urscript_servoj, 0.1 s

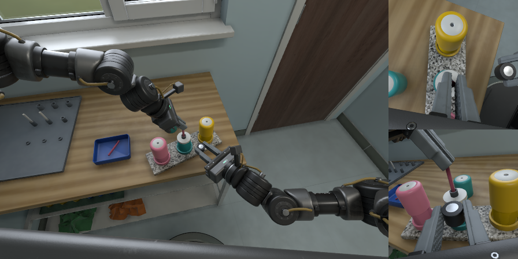R joints 38 32 -101 120 41 -32 -150, 444 -1 137, 68 69 -23, 71 -70 0, 27. L joints 92 30 -109 112 -42 -12 99, 512 71 172, 20 -47 -86, -92 -38 -1, 7. Torso joints 785. Base. Camera 123 5 691, 58 4 -81, 6 -100 0
servoj([0.6691, 0.5672, -1.7613, 2.0934, 0.7152, -0.5592, -2.6194]) # right
rq_move(194) # right
servoj([1.5983, 0.5252, -1.9015, 1.9597, -0.7320, -0.2104, 1.7237]) # left
rq_move(240) # left
set_torso([0.785])
set_base([0.000, 0.000, 0.0000])

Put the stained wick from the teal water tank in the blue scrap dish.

servoj([0.6691, 0.5664, -1.7611, 2.0938, 0.7151, -0.5609, -2.6199]) # right
rq_move(254) # right
servoj([1.6858, 0.5459, -1.8588, 2.0024, -0.8112, -0.1386, 1.8171]) # left
rq_move(245) # left
set_base([0.000, 0.000, 0.0003])
